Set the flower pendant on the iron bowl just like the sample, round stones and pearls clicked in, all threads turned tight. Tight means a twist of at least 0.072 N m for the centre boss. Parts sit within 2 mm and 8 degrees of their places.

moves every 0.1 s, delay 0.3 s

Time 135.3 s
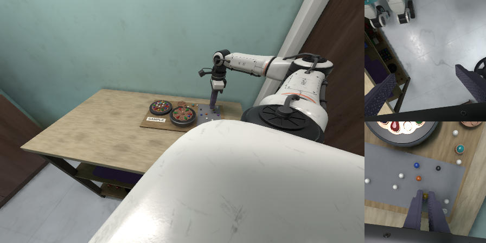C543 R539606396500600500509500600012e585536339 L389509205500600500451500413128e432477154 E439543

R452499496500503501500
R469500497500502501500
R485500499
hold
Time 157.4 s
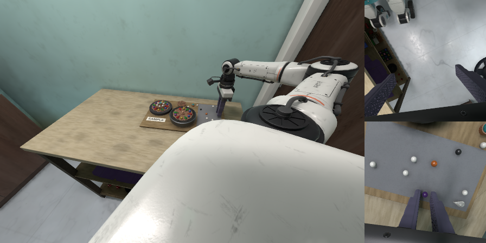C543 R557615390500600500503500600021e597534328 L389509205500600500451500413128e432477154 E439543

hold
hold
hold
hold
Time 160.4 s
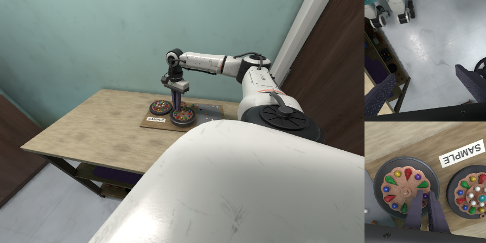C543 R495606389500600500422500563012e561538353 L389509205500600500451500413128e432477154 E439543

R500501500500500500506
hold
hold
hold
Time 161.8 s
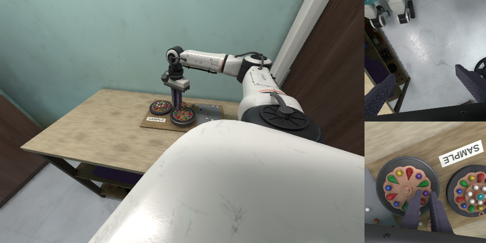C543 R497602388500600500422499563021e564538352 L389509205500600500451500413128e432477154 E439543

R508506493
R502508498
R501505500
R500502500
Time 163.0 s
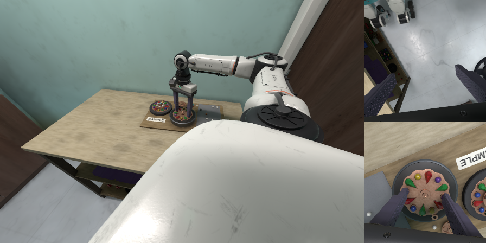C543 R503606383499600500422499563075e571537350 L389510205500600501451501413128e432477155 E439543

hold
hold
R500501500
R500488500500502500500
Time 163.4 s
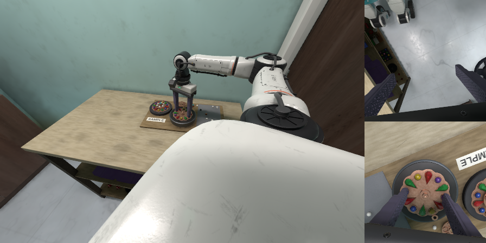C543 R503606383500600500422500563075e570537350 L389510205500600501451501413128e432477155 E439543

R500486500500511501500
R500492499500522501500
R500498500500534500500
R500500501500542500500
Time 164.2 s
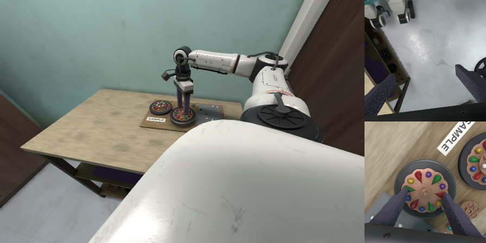C543 R504602383500600500479500598075e571537349 L389509205500600500451500413128e432477154 E439543

R500504500500511500500
R500507500
R500508500
R500508500
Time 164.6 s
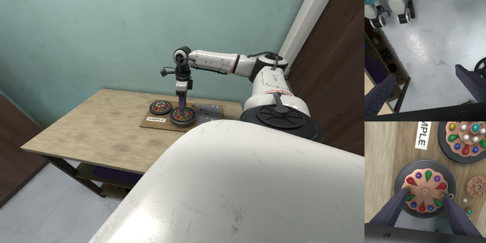C543 R503602383500600500516500599075e571537349 L389509205500600500451500413128e432477154 E439543

R500509500
R500510500
R500514500
R500517500
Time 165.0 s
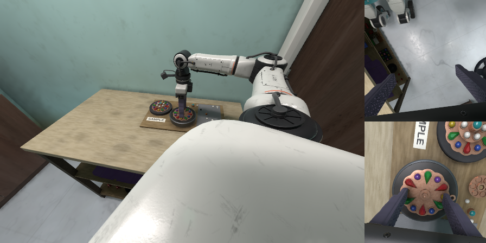C543 R503605383500600500516500599075e571537349 L389509205500600500451500413128e432477154 E439543

R500518500
hold
hold
R500501500
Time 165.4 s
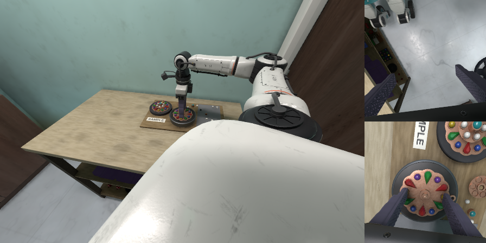C543 R503606384499600500516500599075e570537350 L389510205500600501451501413128e432477155 E439543

R500488500500502499500
R500486500500511500500
R501492499500522500500
R500498500500534500500
R499500500500542500500
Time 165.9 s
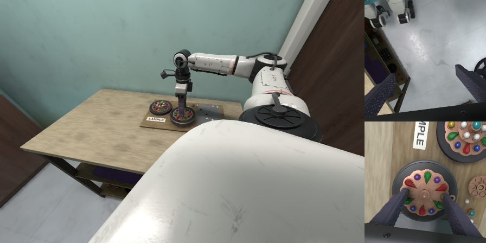C543 R503602382500600500519500598075e571537349 L389509205500600500450500413128e432477154 E439543

R500500500501545500500
R500500500501544500500
R500500500500534500500
R500501500500522500500
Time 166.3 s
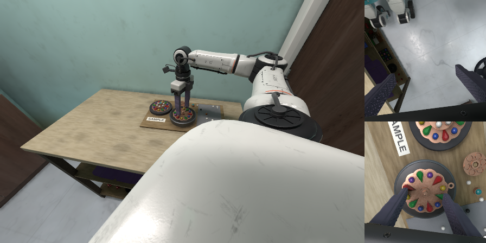C543 R503602382500600500568500574075e571537349 L389509205500600500451500413128e432477154 E439543

R500504500500511500500
R500507500
R500508500
R500508500
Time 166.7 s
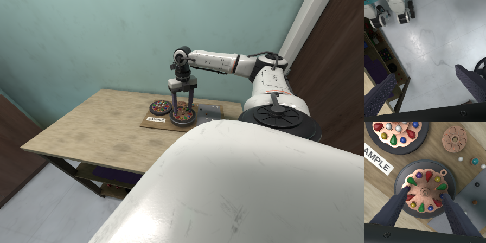C543 R503602383500600500593500536075e571537349 L389509205500600500451500413128e432477154 E439543

R500509500
R500510500
R501514500
R501517500
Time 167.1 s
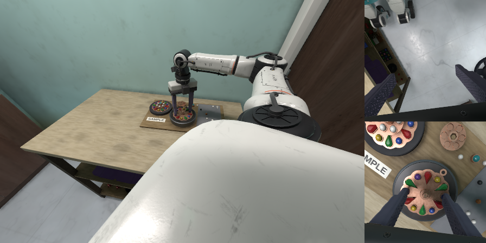C543 R503605383500600500593500535074e571537349 L389509205500600500451500413128e432477154 E439543

R501518500
hold
hold
R501501500
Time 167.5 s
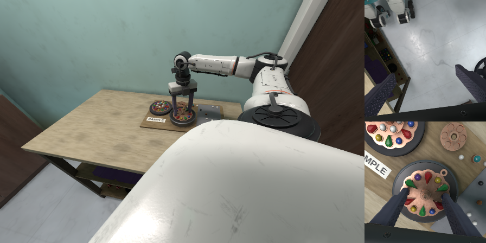C543 R503606384499600501593500536074e571537350 L389510205500600501451501413128e432477155 E439543

R501487502499499499496
R499485513500492500500
R498492525500483500500
R497500539500474500500
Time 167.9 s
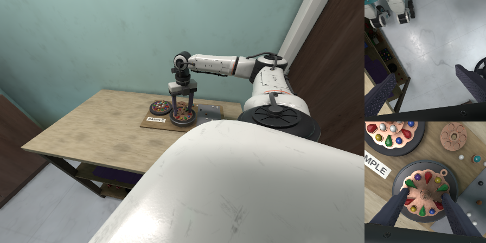C543 R504605383500600500593500536075e571537349 L389509205500600500451500413128e432477154 E439543

R497504550500467500500
R497507554501465500500e466504512
R497509552501466501500
R498515540502473500500
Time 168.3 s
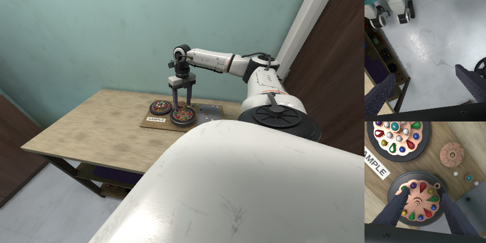C543 R503602396500600499578500563070e561539353 L389509205500600500450500413128e432477154 E439543

R499520525502483500500
R500514513502492500500
R500505505
hold
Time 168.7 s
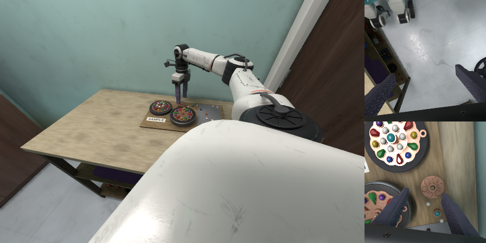C543 R502608415500600499542501591070e546542356 L389510205500600500451500413128e432477154 E439543

hold
R501505500500501500500
R501510500500502500500
R500511500500502500500
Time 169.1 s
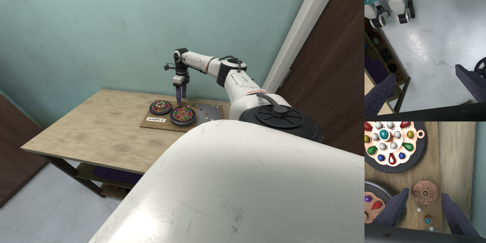C543 R502610417500600500539500592070e545542356 L389510205500600500451500413128e432477154 E439543

R500510500
R500506500
R500503500500500500482
hold
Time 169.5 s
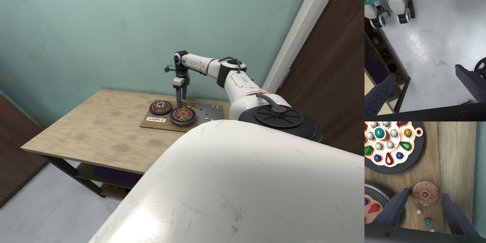C543 R502614417500600500541500591070e545543356 L389510205500600500451500413128e432477154 E439543

hold
hold
hold
hold
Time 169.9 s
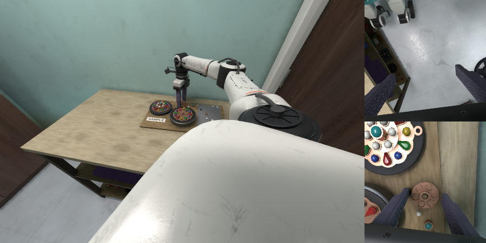C543 R502615418500600500541500591070e545543356 L389510205500600500451500413128e432477154 E439543

hold
hold
R500495500
R500489498
R500478487
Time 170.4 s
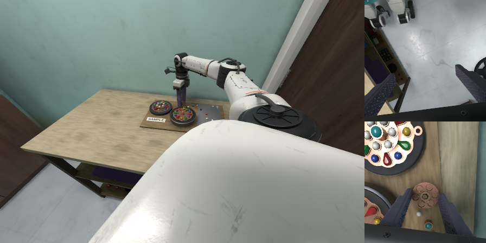C543 R502615418500600500541500591057e545543356 L389510205500600500451500413128e432477154 E439543

R501471474
R503475461
R503484450
R503491446
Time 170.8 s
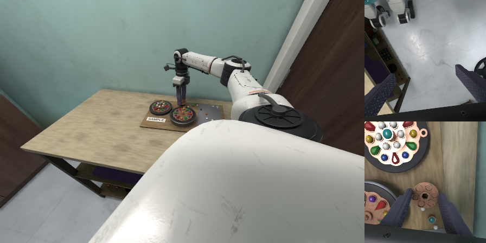C543 R502607412500600501541499591056e552541355 L389510205500600500451500413128e432477154 E439543

R503495448
R502499459
R501502473
R501502487
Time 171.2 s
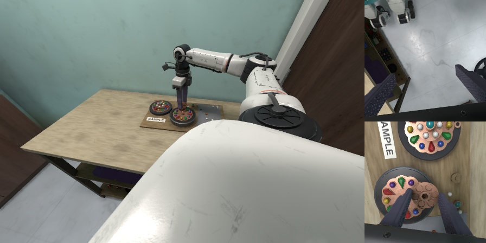C543 R503601390500600501541499591056e568537350 L389510205500600500451500413128e432477154 E439543

R500501496
R500500499
hold
R500500500
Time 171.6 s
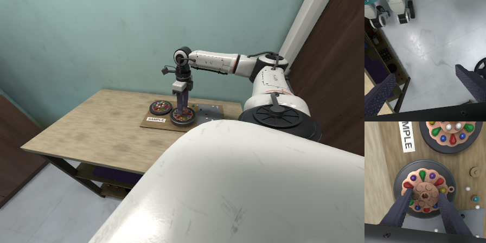C543 R504602383500600500541500591056e571537349 L389510205500600500451500413128e432477154 E439543

R500503500
R500506500500499500500
R500507500
R500507500
R500505500
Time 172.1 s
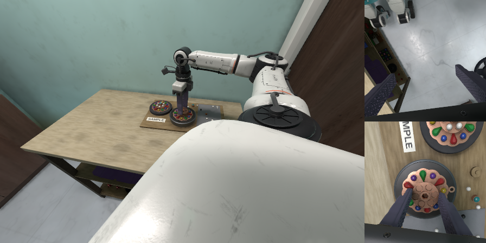C543 R504603382500600500541500591056e571537349 L389510205500600500451500413128e432477154 E439543

R500502500
hold
hold
R500501500500500500510
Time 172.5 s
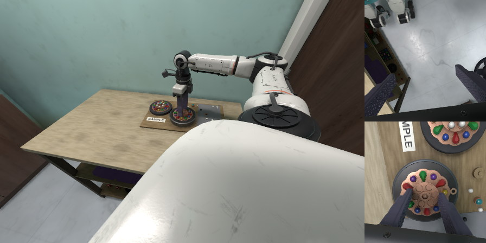C543 R504606382500600500540500592056e571537349 L389510205500600500451500413128e432477154 E439543

R500501500500500500508
hold
hold
hold
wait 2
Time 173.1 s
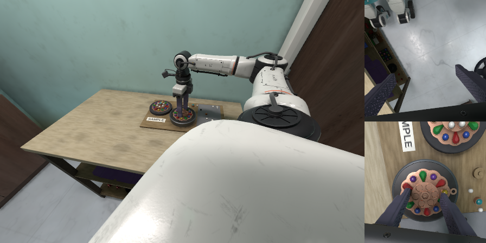C543 R504606383500600500540500592064e571537349 L389510205500600500451500413128e432477154 E439543

hold
R500492500
R500486502500500500460
R503489511500501500460
R505495522500503500460
R507500534500505500500
R509503542501506500500
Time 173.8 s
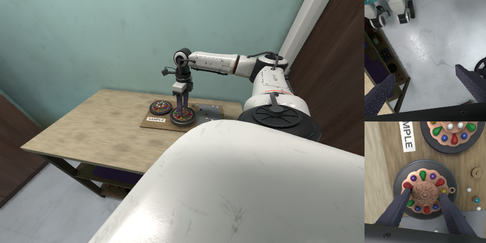C543 R504602383500600500540500592064e570537349 L389510205500600500451500413128e432477154 E439543

R511507545501507500474
R511509544501506500500
R508509534501504500500
R505509522501503500500
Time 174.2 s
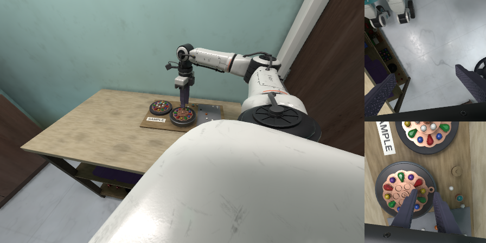C543 R507602399500600499547501588019e564539352 L389510205500600500451500413128e432477154 E439543

R503515511
R501522504
R500516501
hold
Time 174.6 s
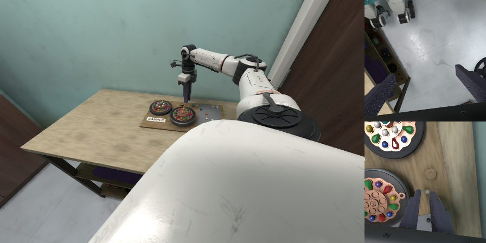C543 R511607412499600499553501585020e558541354 L389510205500600500451500413128e432477154 E439543

hold
hold
R500505500
R499510500
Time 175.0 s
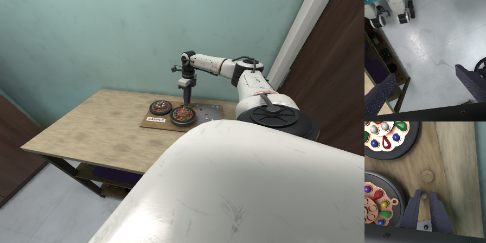C543 R511612412500600500553500585020e558541354 L389510205500600500451500413128e432477154 E439543

R499511499
R500510499
R500506500
R500503501500501500489
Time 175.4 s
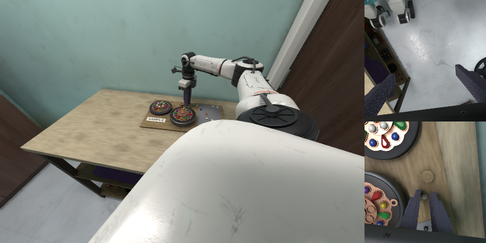C543 R511615412500600500553500585020e558542354 L389510205500600500451500413128e432477154 E439543

hold
hold
hold
hold
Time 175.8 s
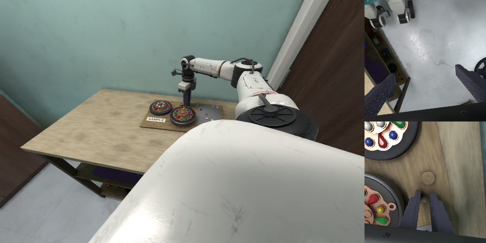C543 R511617412500600500553500585020e557543354 L389510205500600500451500413128e432477154 E439543

hold
R500500500500500500497
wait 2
R500491500
R499482498
R495475491500501500500
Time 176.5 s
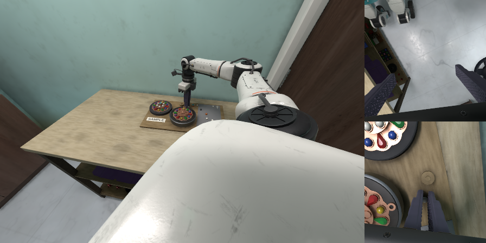C543 R511617412500600500553500585011e557543354 L389510205500600500451500413128e432477154 E439543

R491472482500502500500
R486476472500504500500
R482483465500505499500
R481490462500505499500
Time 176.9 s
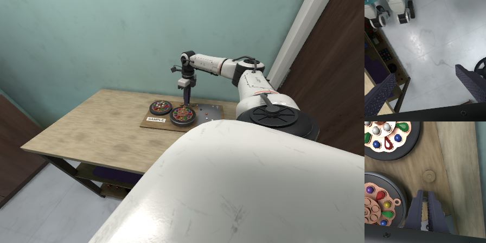C543 R509609409500600500554500584011e560540353 L389510205500600500451500413128e432477154 E439543

R482494463499506500500
R486497471
R491498482499502500500
R495500491
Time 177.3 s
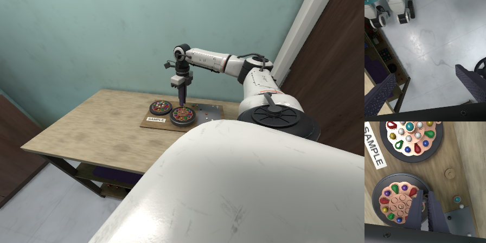C543 R501602394501600501560499580011e564539352 L389510205500600500451500413128e432477154 E439543

R498500497499501501500
hold
hold
R500505500
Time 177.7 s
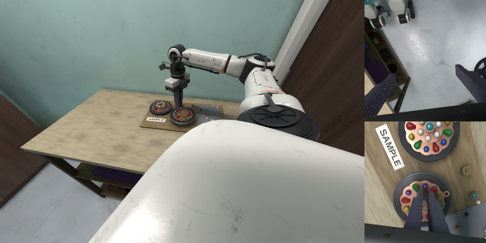C543 R498601387500600500563499578011e564539352 L389510205500600500451500413128e432477154 E439543

R500509500
R500508500
R500506500
R500504500
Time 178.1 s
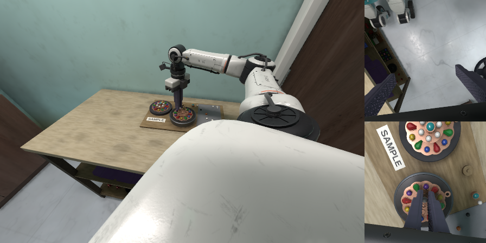C543 R498602387500600500563500577011e564539352 L389510205500600500451500413128e432477154 E439543

R500503500500500500506
hold
hold
hold
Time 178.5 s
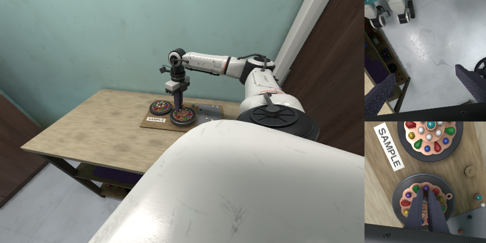C543 R498605387500600500563500577011e564539352 L389510205500600500451500413128e432477154 E439543

hold
hold
R500493500
R503488500500500500503
R516491498
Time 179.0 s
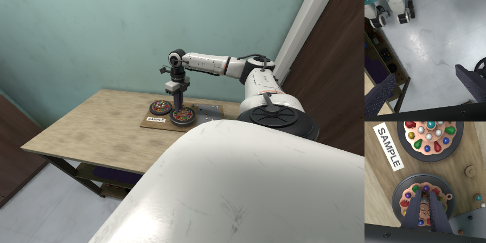C543 R498605387500600500563500577017e564539352 L389510205500600500451500413128e432477154 E439543

R531497495500501500500
R547503492500502500500
R559507490
R564513490500502500500e544480467
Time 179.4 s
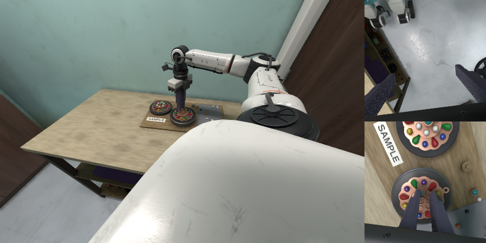C543 R505601386500600500564500577020e571537349 L389510205500600500451500413128e432477154 E439543

R561519490e538483466
R547519492499502500500e526489474
R531515495
R514508498
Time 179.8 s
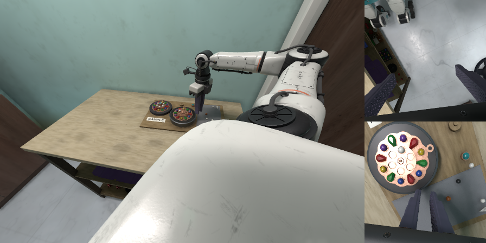C543 R532607382500600501566500575020e590528335 L389509205500600500451500413128e432477154 E439543

R504503499
hold
hold
R500505500
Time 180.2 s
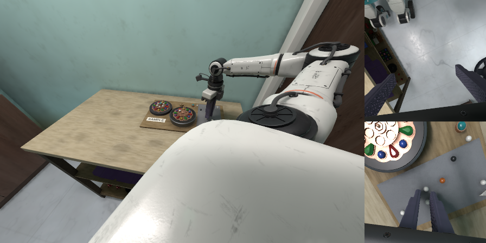C543 R540612380500600500567500574020e594526330 L389510205500600500451500413128e432477154 E439543

R500510500
R500511500
R500509501
R500506501
R500503500500500500488
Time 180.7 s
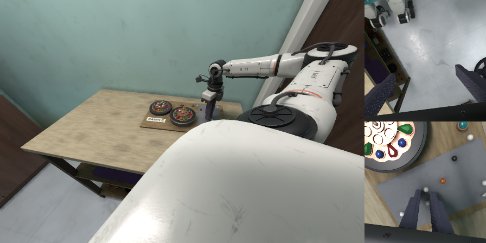C543 R540614380500600500567500574020e593527331 L389510205500600500451500413128e432477154 E439543

hold
hold
hold
hold
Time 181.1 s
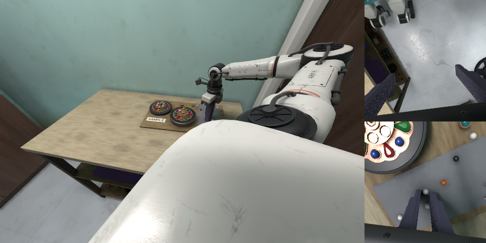C543 R540617380500600500567500574020e592527332 L389510205500600500451500413128e432477154 E439543

hold
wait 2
R500492500
R498485500
R489482499
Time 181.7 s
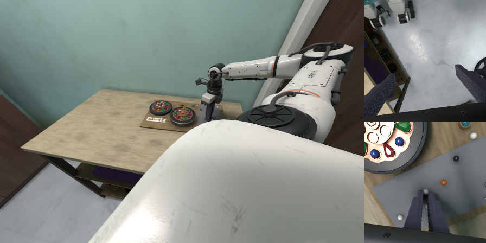C543 R540617380500600500567500574011e592527332 L389510205500600500451500413128e432477154 E439543

R477482498500499500500
R464481497500498500500
R457480496500498500500
R454483496500498500500
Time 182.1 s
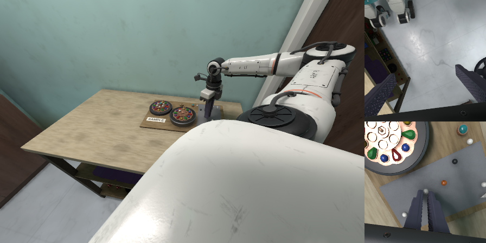C543 R535609380500600500566500575011e591527333 L389510205500600500451500413128e432477154 E439543

R455489497500498500500
R465494498500498500500
R478497498
R490498499
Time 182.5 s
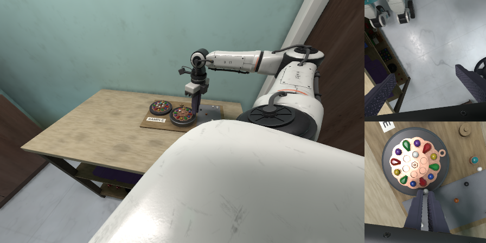C543 R515602378500600500564500577011e581532342 L389510205500600500451500413128e432477154 E439543

R497499500
hold
hold
R501505500500499500500
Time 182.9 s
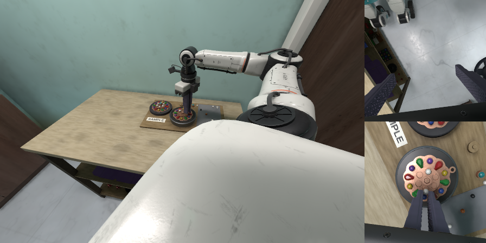C543 R509601378500600500563500577011e577534345 L389510205500600500451500413128e432477154 E439543

R501509500
R500508500500499500500
R500506500
R500504500
R500503500500500500506
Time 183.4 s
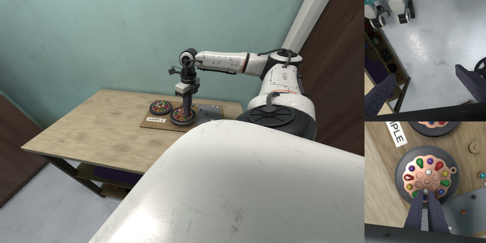C543 R509603378500600500562500578011e577534345 L389510205500600500451500413128e432477154 E439543

hold
hold
hold
hold
